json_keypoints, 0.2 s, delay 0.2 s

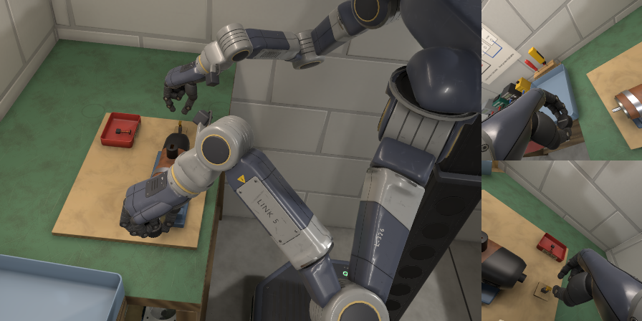R 519 -149 956, 8 0 -100, 100 -6 8, 6, tips 15 32 125, 16 62 126, 6 43 74, -10 40 66, -21 39 59. L 481 290 1044, 0 0 -100, -98 -18 0, 21, tips 15 -27 124, 24 -64 125, 6 -63 125, -10 -43 56, -22 -42 51. Base. Camera 338 762 1685, 1 -72 -70, -99 -8 8
{"right": {"points": [510.1, -148.8, 1075.9, 506.5, -148.4, 955.3, 532.0, -149.9, 957.2], "thumb": [15.5, 31.7, 124.5], "index": [15.8, 61.6, 125.6], "middle": [6.4, 43.1, 73.9], "ring": [-10.3, 40.2, 65.8], "little": [-21.3, 39.3, 59.2]}, "left": {"points": [481.6, 290.1, 1164.2, 461.0, 286.6, 1044.2, 501.8, 293.9, 1044.2], "thumb": [15.0, -27.0, 124.0], "index": [23.7, -64.1, 124.6], "middle": [5.8, -62.8, 125.3], "ring": [-10.0, -43.1, 55.6], "little": [-21.9, -42.2, 50.6]}, "base": [0.0, 0.0, 0.000]}

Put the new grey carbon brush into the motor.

{"right": {"points": [509.9, -149.6, 1067.2, 504.0, -148.9, 946.7, 530.2, -150.5, 948.2], "thumb": [15.5, 31.8, 124.6], "index": [15.9, 61.5, 125.6], "middle": [6.3, 43.2, 74.0], "ring": [-10.3, 40.1, 65.7], "little": [-20.9, 39.4, 59.2]}, "left": {"points": [482.1, 290.2, 1164.1, 469.0, 288.0, 1044.1, 494.9, 292.6, 1044.1], "thumb": [16.7, -47.0, 118.0], "index": [22.1, -55.1, 121.7], "middle": [6.3, -53.8, 122.0], "ring": [-10.2, -43.4, 55.5], "little": [-21.3, -41.4, 51.3]}, "base": [0.1, 0.0, 0.000]}
